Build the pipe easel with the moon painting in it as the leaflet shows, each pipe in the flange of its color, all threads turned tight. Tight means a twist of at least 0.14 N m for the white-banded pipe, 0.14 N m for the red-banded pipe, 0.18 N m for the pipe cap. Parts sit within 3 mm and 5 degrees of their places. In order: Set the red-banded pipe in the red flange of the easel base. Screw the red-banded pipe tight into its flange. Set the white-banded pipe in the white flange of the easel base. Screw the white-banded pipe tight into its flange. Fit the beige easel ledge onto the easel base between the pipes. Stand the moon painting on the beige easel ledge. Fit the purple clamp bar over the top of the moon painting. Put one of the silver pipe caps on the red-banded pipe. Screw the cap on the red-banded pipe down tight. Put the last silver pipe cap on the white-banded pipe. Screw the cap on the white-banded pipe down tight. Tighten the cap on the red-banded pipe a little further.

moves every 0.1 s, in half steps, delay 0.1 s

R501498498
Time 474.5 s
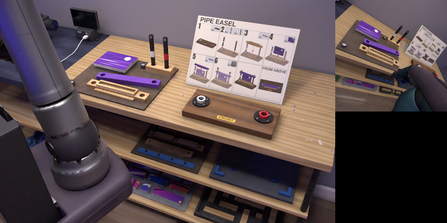C539 R391653481500600500570500571096t515488623i521606624m504606625r487607622l472604602e422548407

Rm500498500
Ri498500500m500481499r500489501l500498501
Ri496500500m500456485r500458494l502476507
R503500499i495500500m502444462r502436467l506446496
Rm502458456r503448447l507438468
Ri498500500m502481468r502475456l504462454
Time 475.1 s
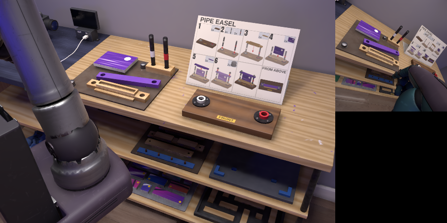C539 R391653481500600500570500571076t515488623i517605624m505553600r488551604l476564606e422548407

Rl502488462
Rm500499494l500500484
Rm500500495r500501495l501500495
B502503503
B507512511
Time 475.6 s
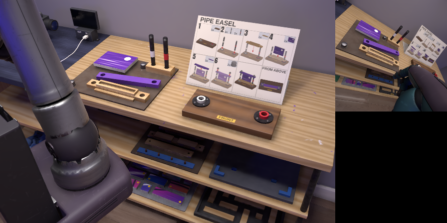C539 R391653482500600500570500571072t515488623i516605624m506543575r490539568l479539561e422548407

Rl500500499 B513524522
B519535533
B524544541
B527552547
B529556551
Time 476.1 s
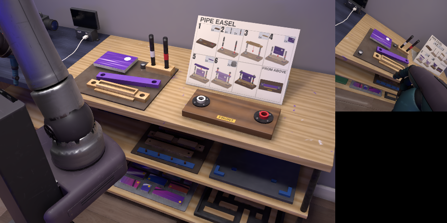C539 R374653494500600500562500578072t515488623i516605624m506543574r490540566l479539560e414549421

B530557553
B529555552
B526551548
B523544541
B518535532
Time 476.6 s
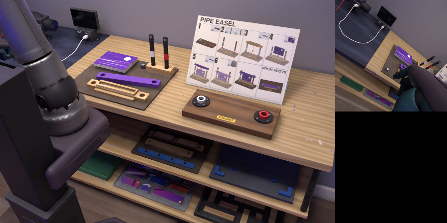C539 R342653512500600500547500588072t515488623i516605624m506543574r490540566l479539560e395548448

B513523522
B507511511
hold
hold
hold
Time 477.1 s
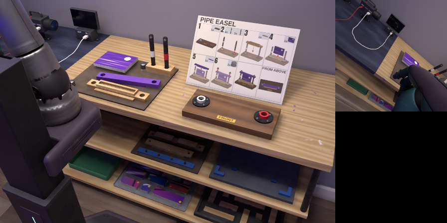C539 R333653516500600500542500591072t515488623i516605624m506543574r490540566l479539560e387548457

hold
hold
hold
hold
R523500507t500508501i500493501
R547500517t500512501i500489501
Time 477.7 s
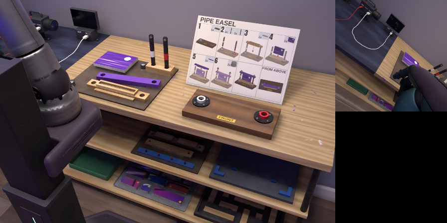C539 R332653516500600500542500591072t515488623i516605624m506543574r490540566l479539560e387548457

R583500531t500514501i500487501
R609500541500498500500t500512500i500487500
R625502549t500513500i500486500
R633502551t500513500i500487500
R635502552500498500500t500513500i500487500
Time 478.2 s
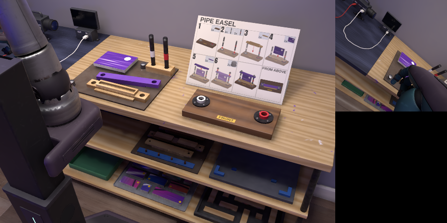C539 R347653522500600500541500591043t515506624i516586625m506543574r490540566l479539560e395546455

R635502550t500510500i500495500
R635502550t500502500i500495500
R635502550500498500500t500501500
R635502550t500499500i500499500
R637502552502498501500t500509499i500491499m500500499r500501499l500500499
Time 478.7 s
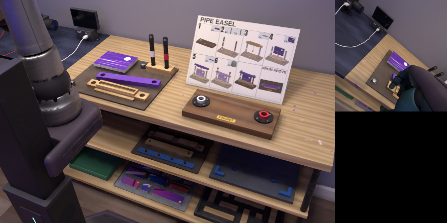C539 R374654533500600499540501591026t515518624i516574625m506543574r490540566l479539560e404544452

R637502550t500503500i499499500m500500501r500501500l501500500
R637500552503498499500t500509499i500491499m500500499r500500499l500500499
R635500550t500498500i500504500m500500501r500500501l500500501
R635500550i500503500
R637502550500498500500
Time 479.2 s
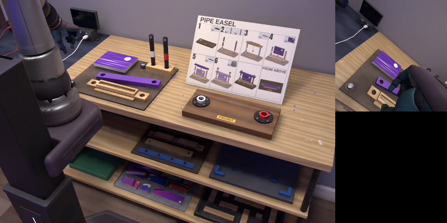C539 R400654544500600499539501592015t515525624i516568625m506543573r490540566l478539559e407544452

R637502552
R637500552502498501500
R637500552503498499500
R639500551r500500499
R639500551503498499500
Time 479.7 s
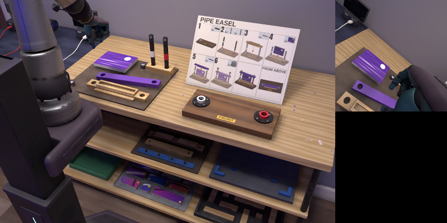C539 R427655554499600499538501593022t515521624i515573625m506543574r490540567l478539560e409545461

R639502551
R638502548500498500500
R638502548500498500500
R638500548
R635500550503498499500
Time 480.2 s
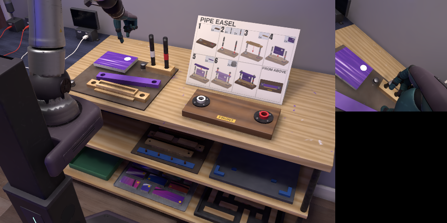C539 R453656565500600499537501593022t515521624i515573625m506543574r490540566l478539560e424549473

R635500550503498499500
R635502550
R631502548502498501500
R615500541
R591500531
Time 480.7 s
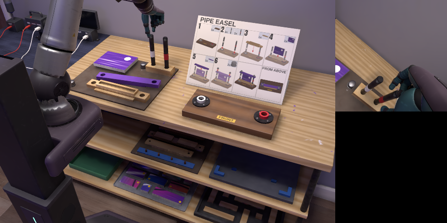C539 R480656575500600499535501594022t515521624i515573625m506543574r490540566l478539560e443557480

R557498518
hold
hold
hold
R501500498
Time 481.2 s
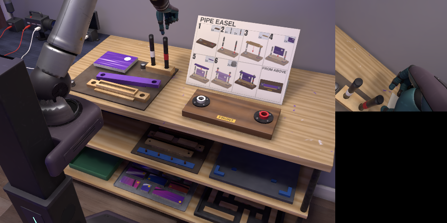C539 R492656580500600500535500594022t515521624i515573625m506543574r490540566l478539560e451562483

hold
R499506497
R498518499
R496538499500498500500
R498560499
R498568499
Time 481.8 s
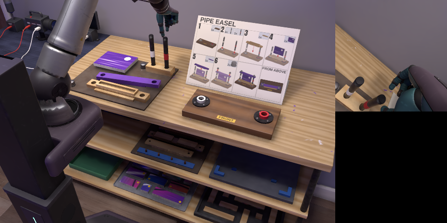C539 R492660580500600500535500594022t515521624i515573625m506543574r490540566l478539560e451563484

R499562497501500498500
R499546497
hold
R499510497500500500500
hold
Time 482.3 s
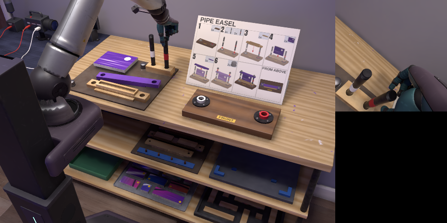C539 R492670580500600500534500594022t515521624i515573625m506543574r490540566l478539560e454567487

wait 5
R501496496
hold
hold
R499498497
hold
hold
Rt500511500i500490500
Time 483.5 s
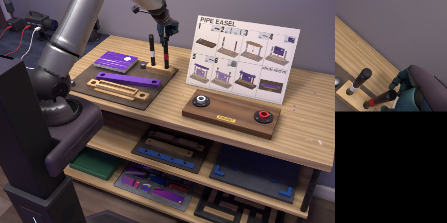C539 R492670580500600500534500594022t515521624i515573625m506543574r490540566l478539560e454567487

hold
Rt500511500i500489500
Rt500505500
Rt500503499i500496499m500500499l501500499
Rt501509497i502490496m500500497r500500497l501500497
Rt502515494i503485494
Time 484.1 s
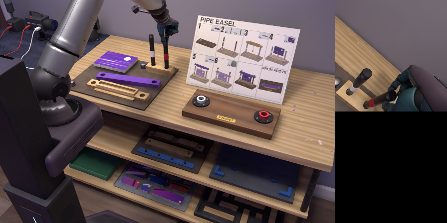C539 R492670580500600500534500594008t515531625i515564626m506543574r490540566l478539560e454567487

Ri502486495m500500497r500500497l501500497
Rt502516495i502485495m500500497r500500497l501501497
Rm500500497
Rt501515496m500500497r500500497l500500498
Rm500500497r500500497l500500498
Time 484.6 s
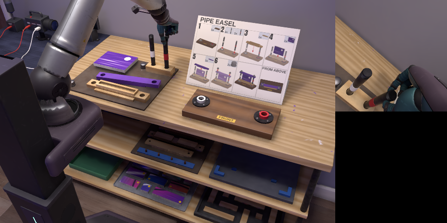C539 R492670580500600500534500594006t515532624i516562625m506543569r490540561l479540555e454567487

hold
Rm500500497r500501497l500501498
R501496498
R501482498m500500497l500501498
R501466498
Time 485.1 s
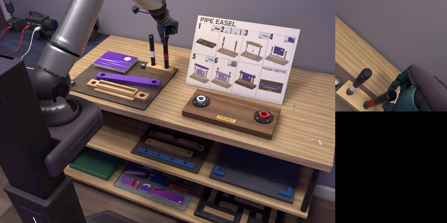C539 R492670580500600500534500594006t515532624i516562625m506544565r490541557l479540552e454567487

R504438495m500501498r500501499l500501499
R511420485500502500500
R534412460500506500500
R558414437500512500500m500501500r499502499
R580424414500516500500
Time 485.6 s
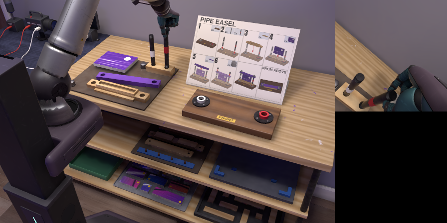C539 R494659578500600500535500594007t515532624i516562625m506544563r490542556l478541551e452563483

R590436403500518500500
R596454396500518500500
R599472393500518500500
R602488392500520500500
R604500391500520500500
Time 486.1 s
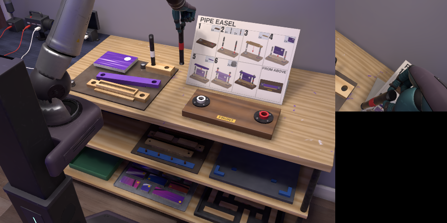C539 R511648560500600500546500589007t515532624i516562625m506545563r490543556l478542551e453558470

R604506391500520500500
R603510388500520500500
R603510388500520500500
R602510390500520500500
R602510390500520500500
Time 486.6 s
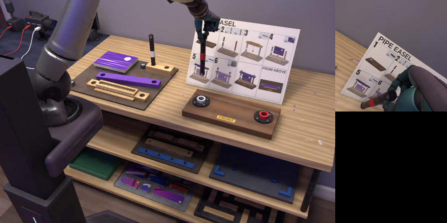C539 R532649539500600500558500582007t515532624i516562625m506545563r490543556l478542551e459559462

R602512390500520500500
R602512390500520500500
R602512390501520498500
R602510390501520498500
R602510390501520498500
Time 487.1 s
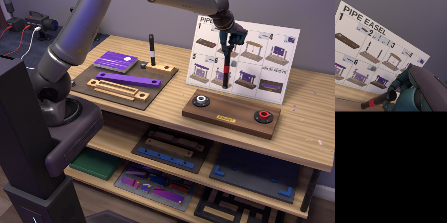C539 R553652517500600500568500573007t515532624i516562625m506545563r490543556l478542551e467563454

R601510389500520500500
R597510393500518500500
R590508403498518499500
R578508414499516497500
R561506434501512498500
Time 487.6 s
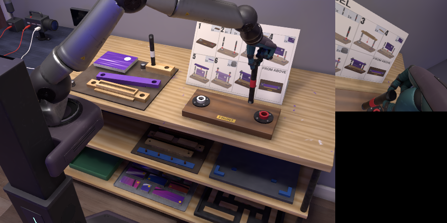C539 R573655496500600500577500564007t515532624i516562625m506545563r490543556l478542551e476571448

R544502449501508498500
R527500469500506500500
R512498483
hold
hold
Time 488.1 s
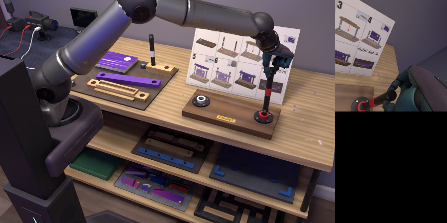C539 R583656486500600500581500559007t515532624i516562625m506545563r490543556l478542551e481576446

hold
hold
hold
R496496501
R494496500
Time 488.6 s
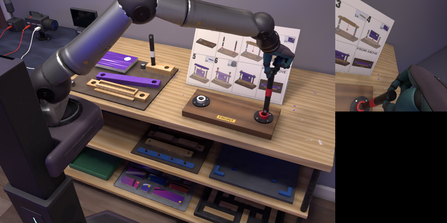C539 R583656486500600500581500558007t515532624i516562625m506545563r490543556l478542551e481577446

hold
hold
hold
hold
R498498499
R497500501
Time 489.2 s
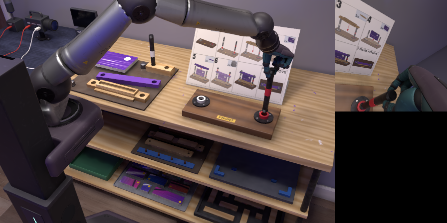C539 R582656486500600500581500558007t515532624i516562625m506545563r490543556l478542551e480576446

R497504501
R497506503
R496508501
R496508501t502515495
R496508501
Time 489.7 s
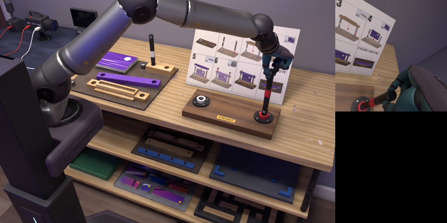C539 R582658487500600500581500558007t515532624i516562625m506545563r490543556l478542551e481577447

R497508501
R498508499
R498508499
R496508499
R496508499
